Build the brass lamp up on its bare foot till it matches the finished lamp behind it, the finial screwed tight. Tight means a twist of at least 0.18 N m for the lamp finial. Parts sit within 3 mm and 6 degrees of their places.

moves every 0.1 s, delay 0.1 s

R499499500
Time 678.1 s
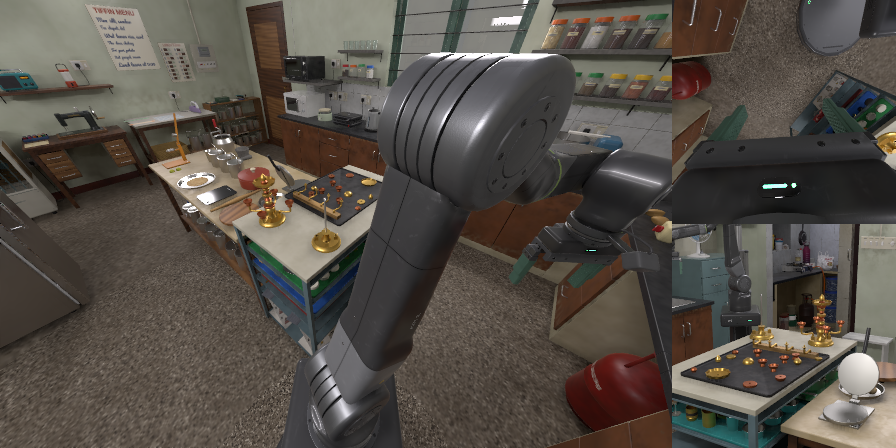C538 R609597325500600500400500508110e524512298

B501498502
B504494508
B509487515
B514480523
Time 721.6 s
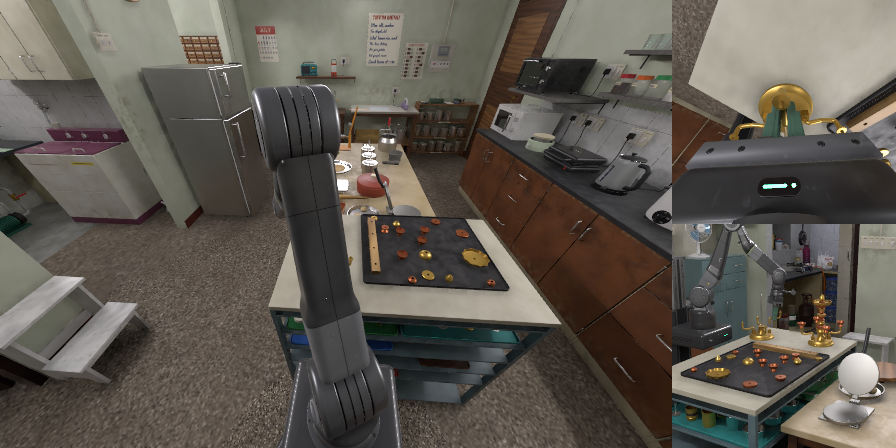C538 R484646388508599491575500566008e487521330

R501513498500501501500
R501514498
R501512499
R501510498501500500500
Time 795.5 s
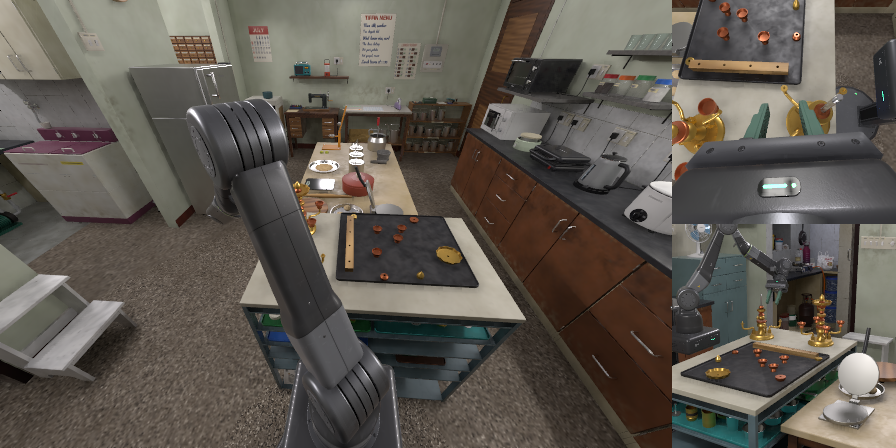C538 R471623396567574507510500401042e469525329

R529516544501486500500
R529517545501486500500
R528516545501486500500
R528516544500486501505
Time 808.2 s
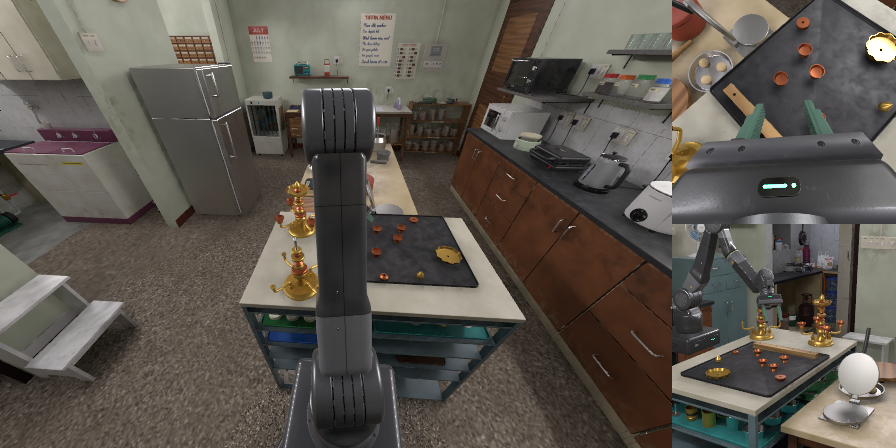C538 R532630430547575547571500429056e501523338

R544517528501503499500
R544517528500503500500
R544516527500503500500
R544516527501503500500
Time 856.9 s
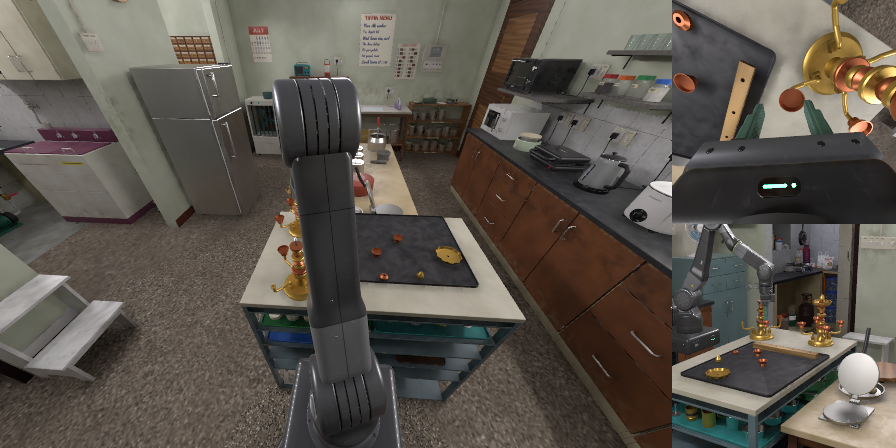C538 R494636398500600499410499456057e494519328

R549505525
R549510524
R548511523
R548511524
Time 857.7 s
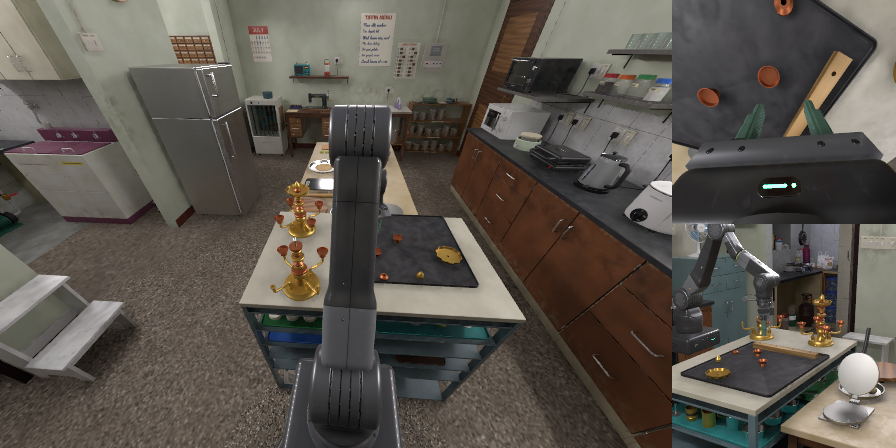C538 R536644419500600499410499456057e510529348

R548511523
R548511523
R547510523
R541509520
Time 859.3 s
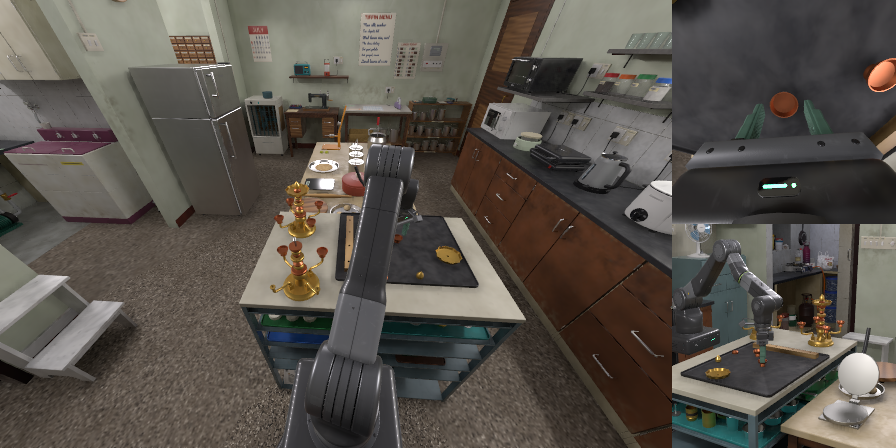C538 R568662436500600500410500456057e530552368

R499506499
R499501499
hold
R500499499500500500460
R499499499500500500460
R499499499500500500460
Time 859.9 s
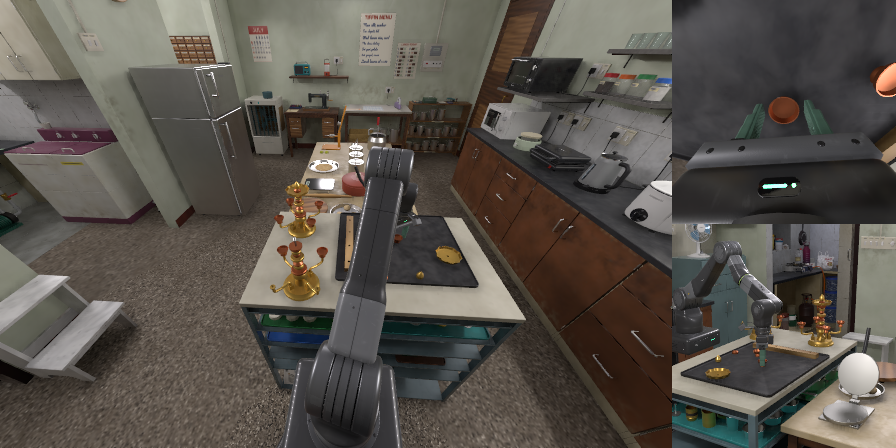C538 R568665436500600500410500456057e530554369

hold
R500499499501500500462
hold
R499499499
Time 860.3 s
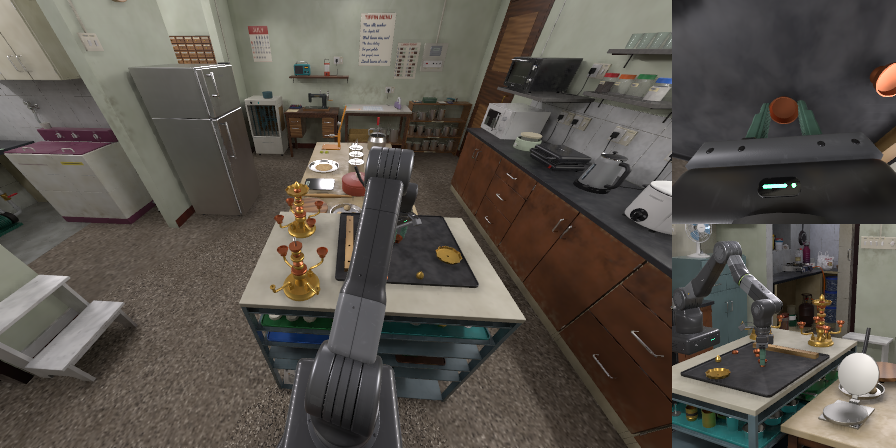C538 R568665436500600500410500456038e530554369

hold
hold
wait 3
R500482499
R499465499
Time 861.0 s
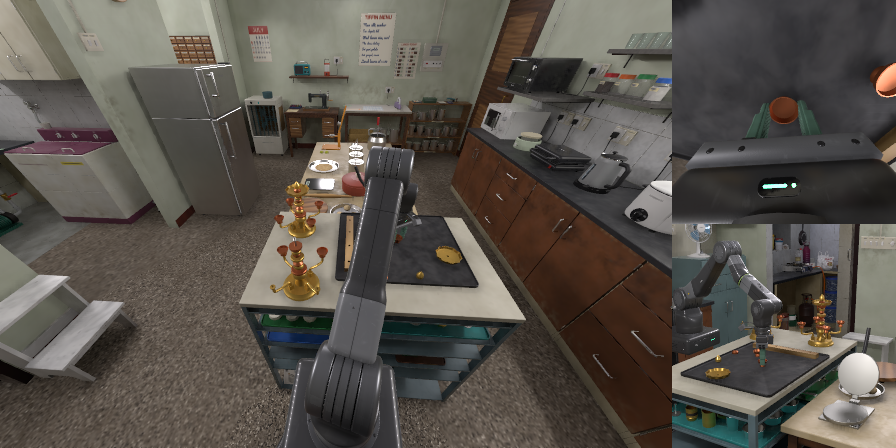C538 R568665435500600500410500456038e530554369

R494453495
R488453489
R477462480
R467475471
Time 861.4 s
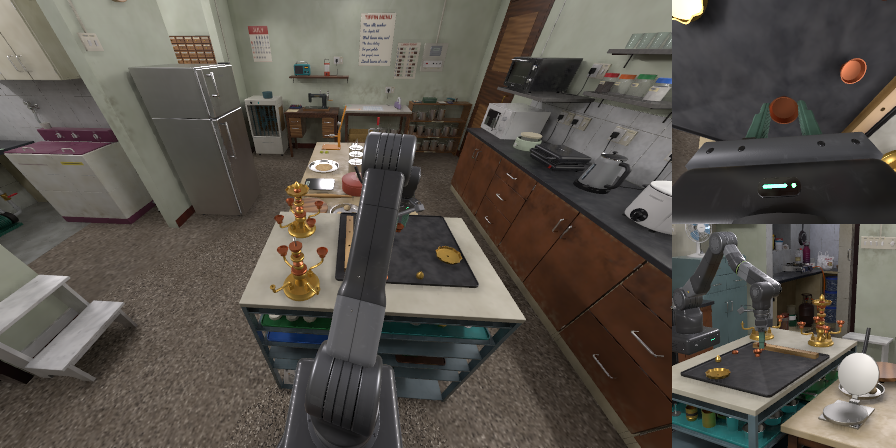C538 R565646433501600501410501456038e527544362

R461483467
R460487465
R460489465
R460490465
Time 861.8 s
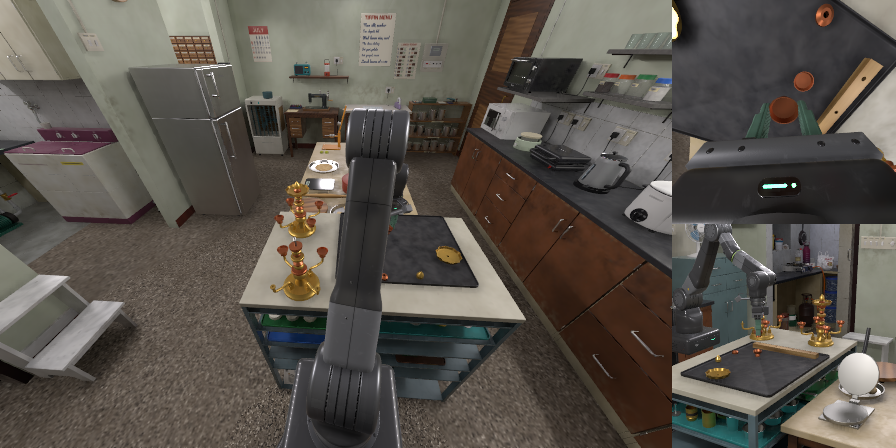C538 R548639419501600501410501456038e518531349

R459489465
R459489465
R460489465
R460490465
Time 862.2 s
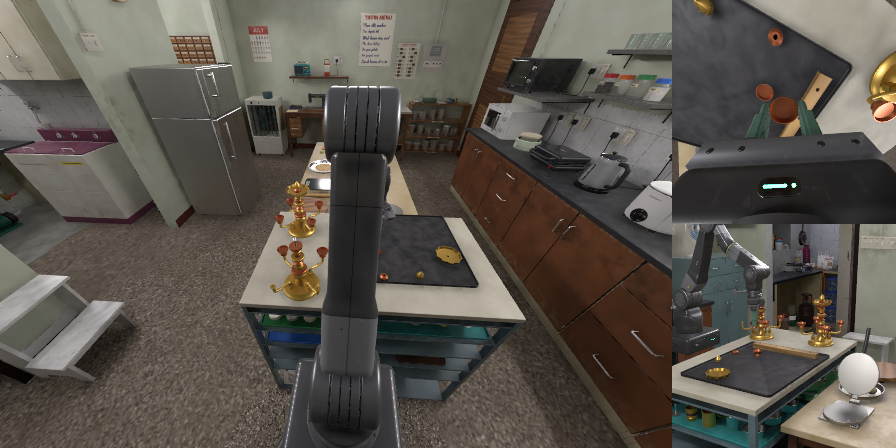C538 R531634404501600501410501456038e509521334

R460490465
R460489465
R461489465
R460489465
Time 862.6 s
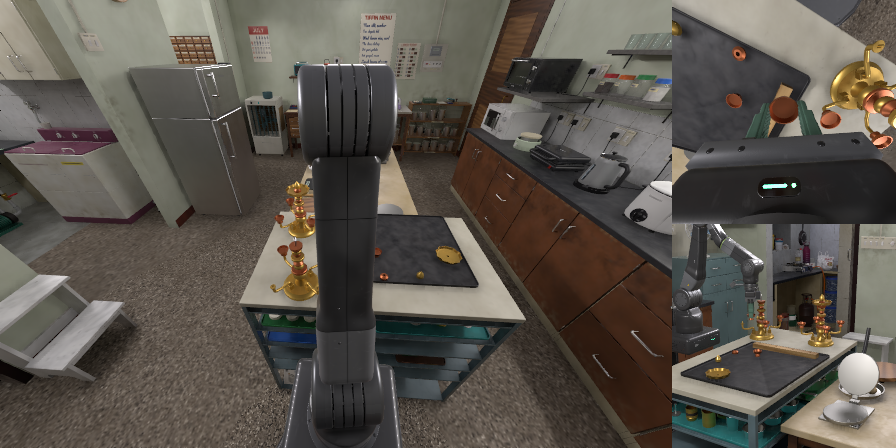C538 R513630389501600501410501456038e503515319

R460489465
R460490466499500501500
R459491467
R458492468
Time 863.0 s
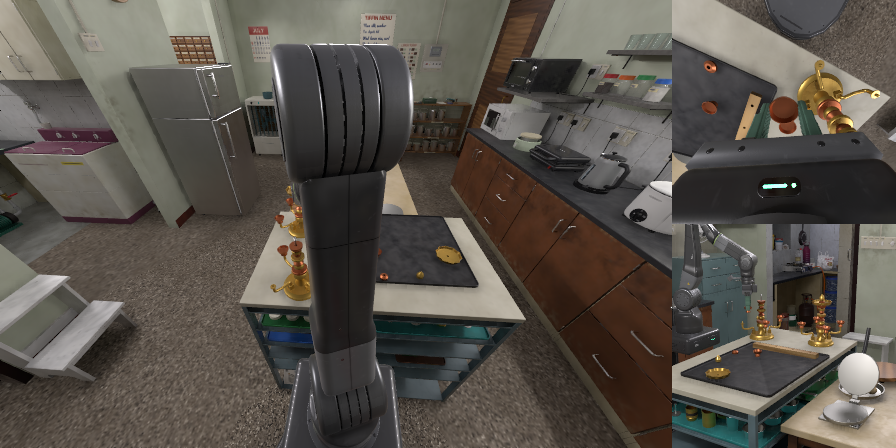C538 R496626375501600501410501456038e500511303

R455495472
R452499477
R450504483
R449507489
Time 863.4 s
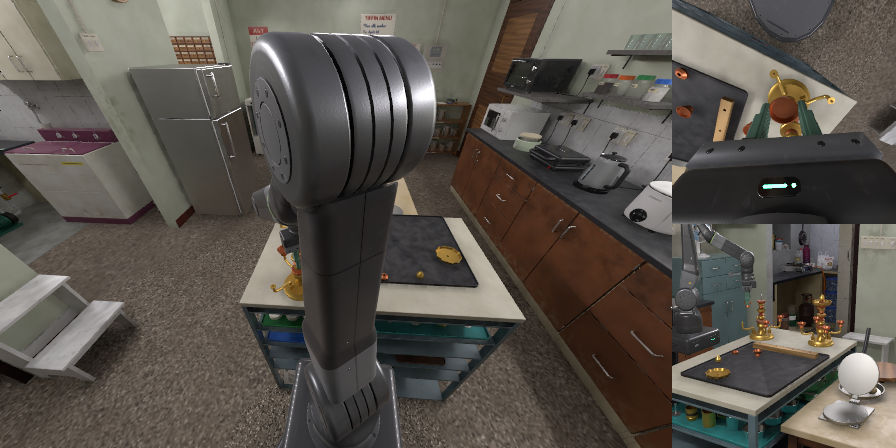C538 R476625363501600501410501456038e500510294

R448511496
R451514500
R461512502
R474508502
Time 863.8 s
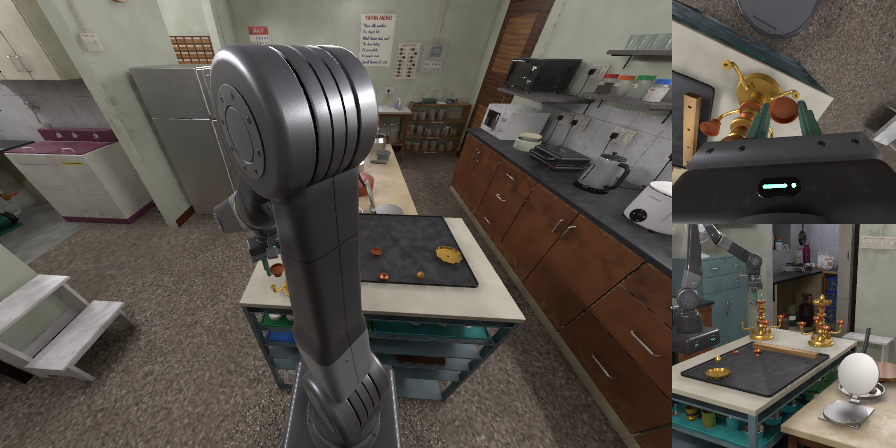C538 R455630361501600500410501456038e492511300

R487504502
R496501501
hold
hold
hold
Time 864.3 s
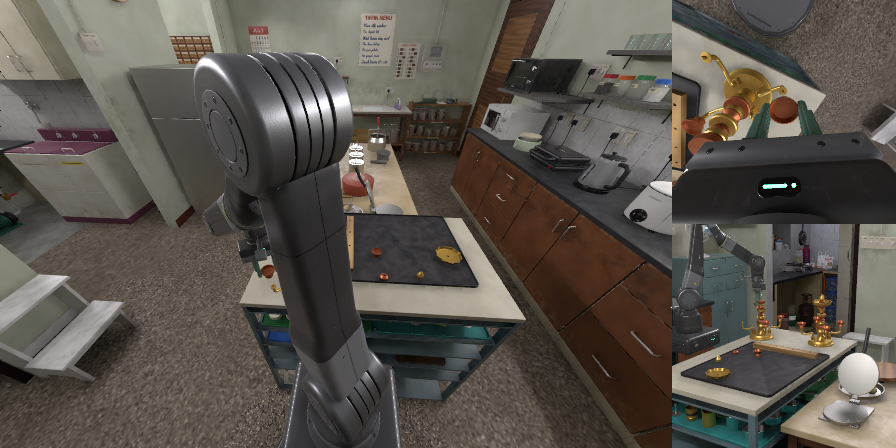C538 R450631362500600500410500456038e488512303

hold
R502500501
hold
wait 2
R501511499501500498500
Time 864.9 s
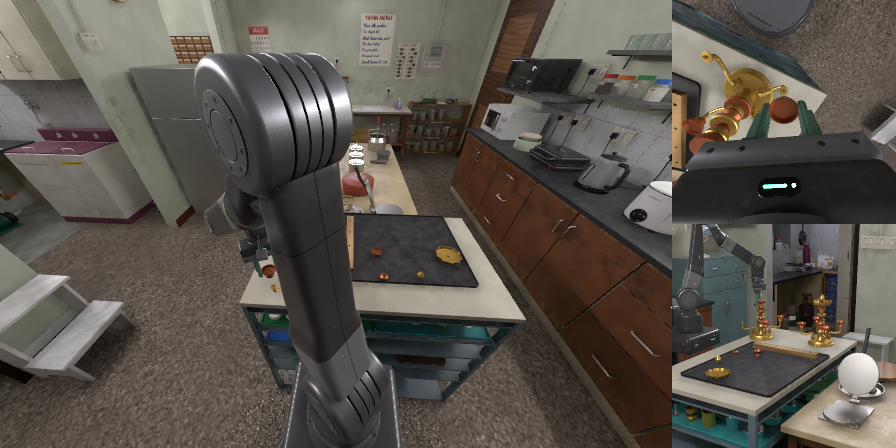C538 R450632362500600500410500456038e488512303

R501522499502500497500
R500524499502500497500
R501520500
R501515500
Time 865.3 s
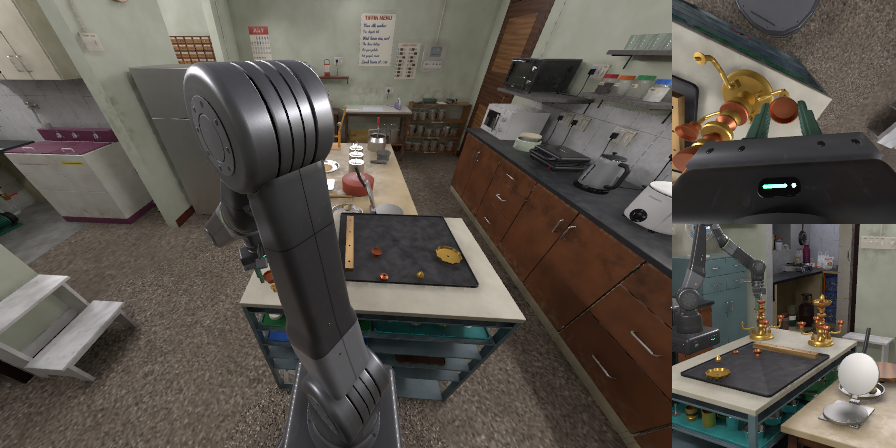C538 R450639362504600502410504456038e483514307

R501511500
R501508500
R502506500
R502503500
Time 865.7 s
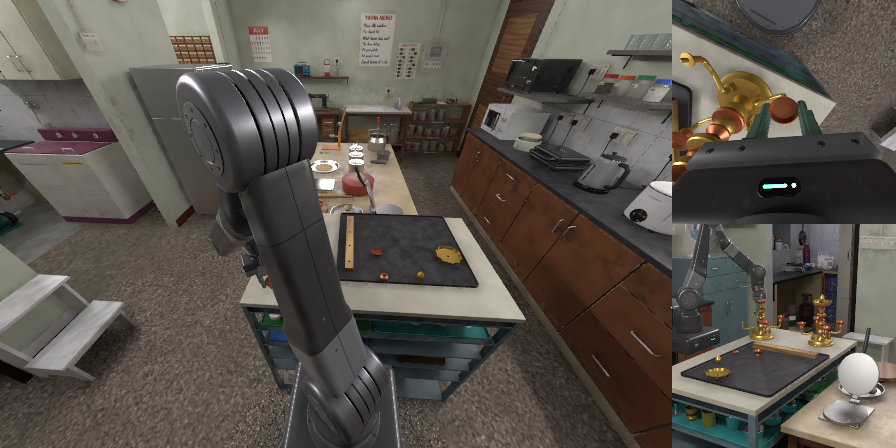C538 R450645362504600502410504456038e479516310

hold
hold
R501501500500500500515
R501501500500500500514
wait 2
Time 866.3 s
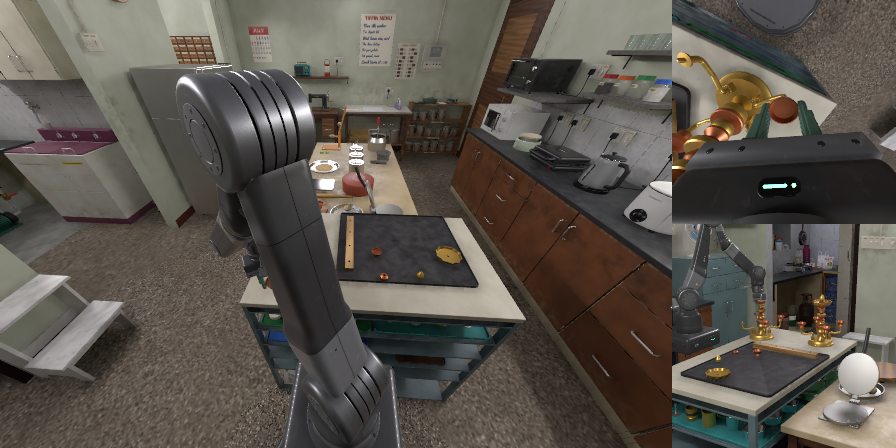C538 R450645362504600502410504456038e479516311

hold
hold
R502490499499501501500
R504474498499502502500
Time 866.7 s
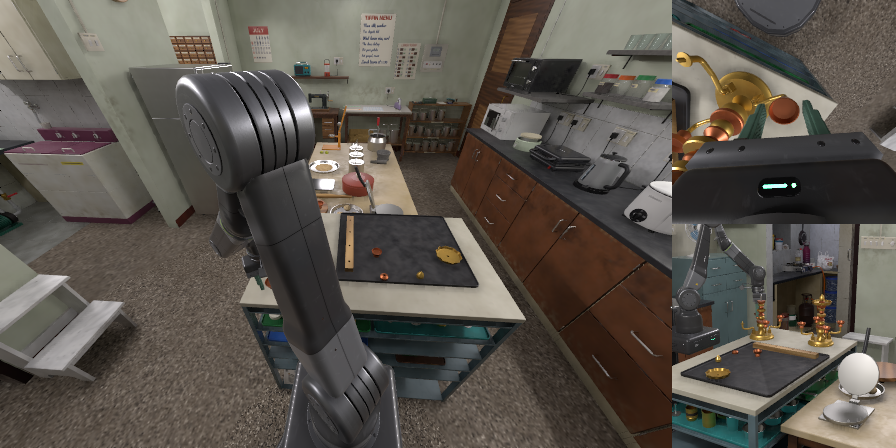C538 R450646362504600502410504456052e479516311

R516467497499505503505
R534473496499512502500
R548485499499517501500
R553496502500519500500
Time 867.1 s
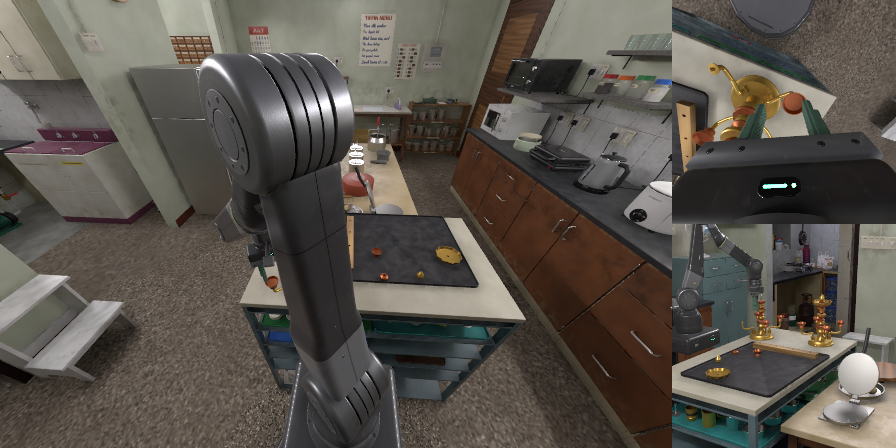C538 R458634361500600501406501465052e490512302

R553503507500520500500
R552506515500520500500
R549508523500520499500
R546510528500520499500
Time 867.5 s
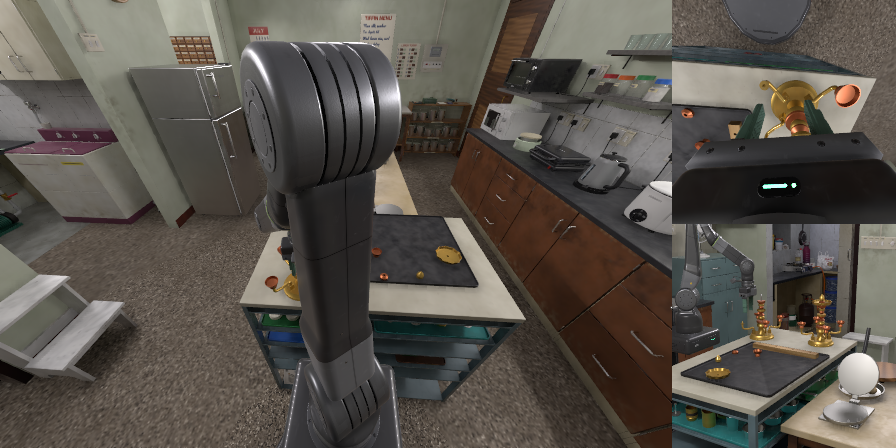C538 R480634365499600500400499494057e497511301

R544511532500520499500
R543512535500520499500
R542512536501520499500
R541512536501519499500
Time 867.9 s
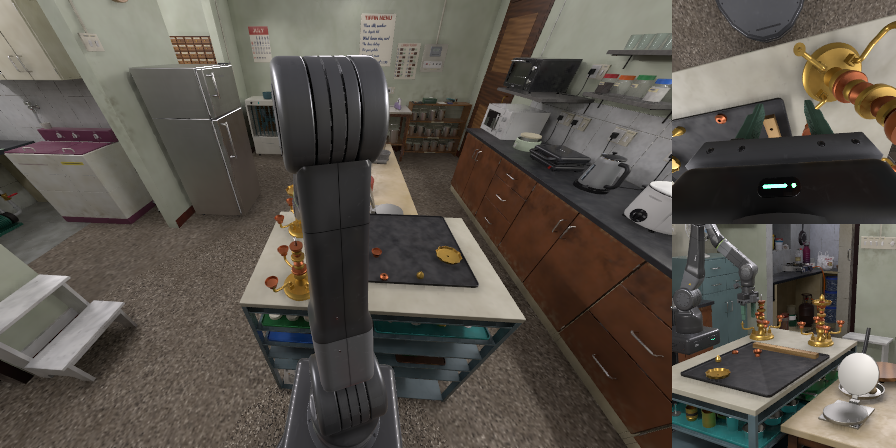C538 R499639378499600500403500523057e498514314

R541512535500519499500
R541513536500519499500
R541513536501519499500
R541512535501520500500
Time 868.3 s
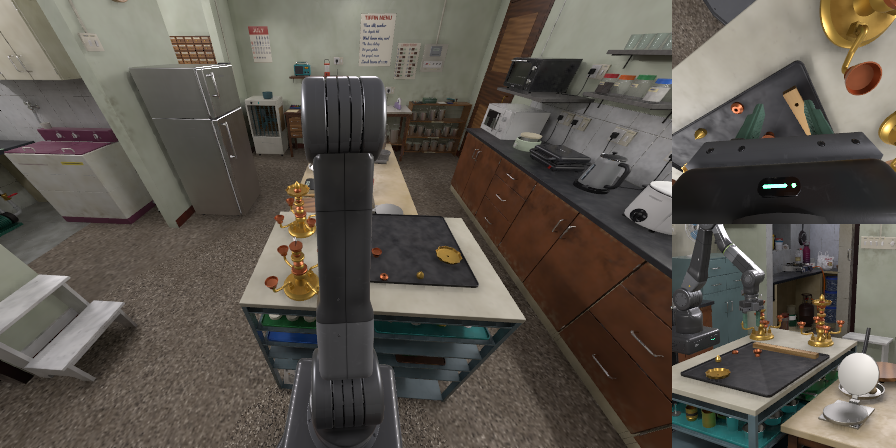C538 R517644393500600500414500550057e503519330

R541512535501520500500
R540512535500519499500
R535510530500516499500
R526507521501512499500
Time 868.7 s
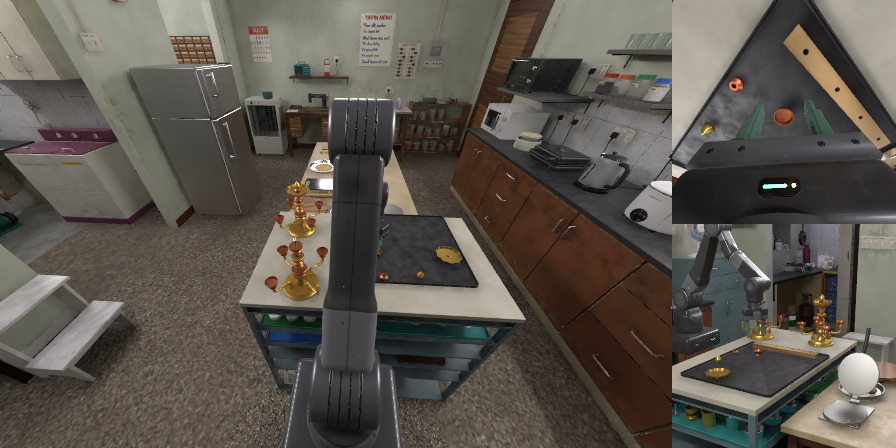C538 R535649408500600500432500573057e511527345

R515504512501507500500
R505501505
hold
R500499499
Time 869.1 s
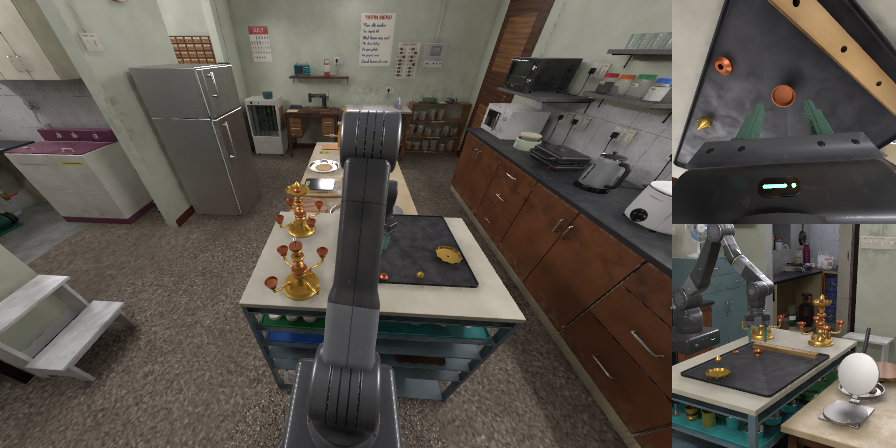C538 R542652414499600500441500581057e515532350

hold
hold
R499499499
R498499498
hold
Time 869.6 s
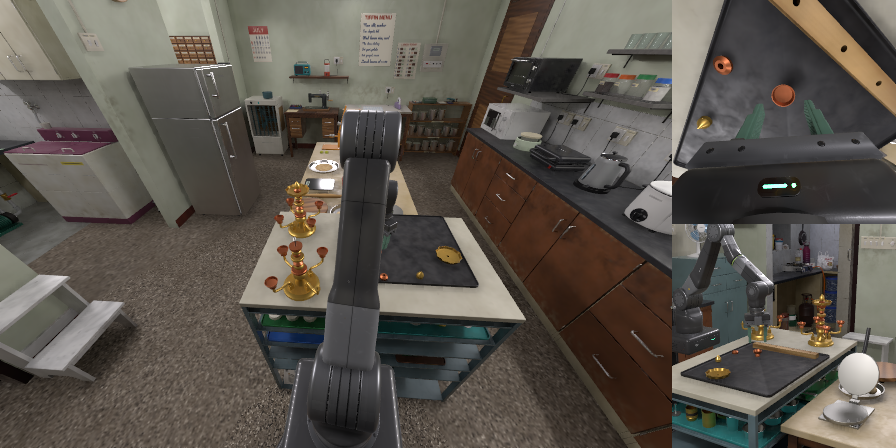C538 R542651414500600500441500581057e515532350

hold
hold
R500512499
R501523499
R501526500
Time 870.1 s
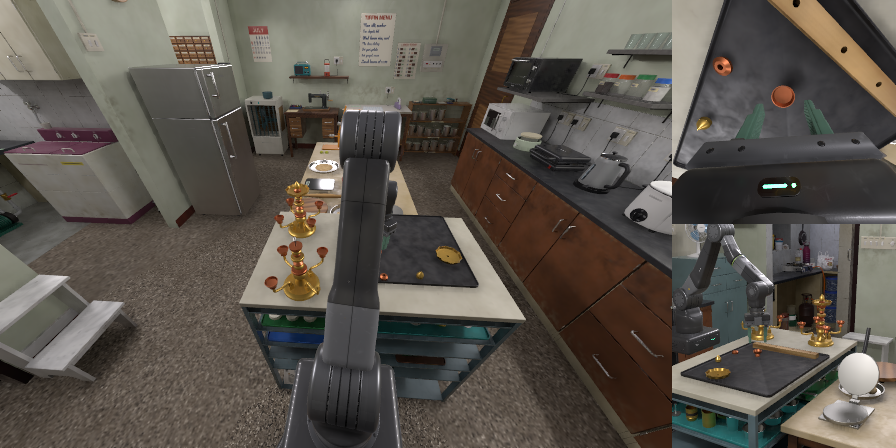C538 R542653414500600500441500581057e515532351

R500521499
R499517499
R500512499
R500507499
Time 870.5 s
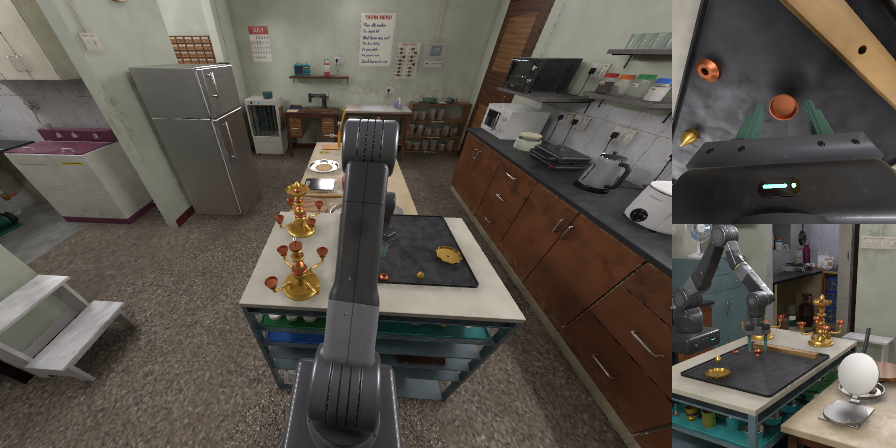C538 R542663414500600500441500581057e516537357

hold
hold
R499499499500501499460
R500499499500501499460
